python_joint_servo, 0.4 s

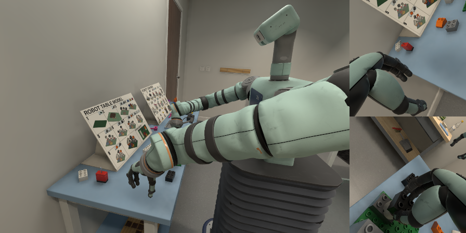R joints 62 31 -59 98 101 -74 -10, 413 39 68, 1 1 -100, -14 99 1, 26, tips 11 20 104, 19 58 105, 4 59 105. L joints 104 102 -122 117 96 -25 15, 444 373 132, 1 -1 -100, -91 42 -1, 46, tips 13 -10 104, 18 -68 105, 4 -69 105. Torso joints 257. Base. Camera 291 714 483, 19 -92 -33, -97 -22 5
right.servo_j([1.082, 0.540, -1.023, 1.705, 1.770, -1.298, -0.169])
right.gripper.move(0.026)
right.move_thumb(0.011, 0.020, 0.104)
right.move_index(0.019, 0.058, 0.105)
right.move_middle(0.004, 0.059, 0.105)
left.servo_j([1.818, 1.781, -2.130, 2.043, 1.671, -0.440, 0.266])
left.gripper.move(0.046)
left.move_thumb(0.013, -0.010, 0.104)
left.move_index(0.018, -0.068, 0.105)
left.move_middle(0.004, -0.069, 0.105)
torso.move(0.257)
base.move(0.000, 0.000, 0.000)

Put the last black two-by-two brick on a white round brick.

right.servo_j([1.081, 0.530, -1.026, 1.690, 1.766, -1.296, -0.176])
right.gripper.move(0.011)
right.move_thumb(0.016, 0.048, 0.093)
right.move_index(0.018, 0.042, 0.100)
right.move_middle(0.004, 0.047, 0.101)
left.servo_j([1.818, 1.780, -2.130, 2.041, 1.675, -0.440, 0.263])
left.move_thumb(0.013, -0.009, 0.104)
left.move_index(0.018, -0.069, 0.105)
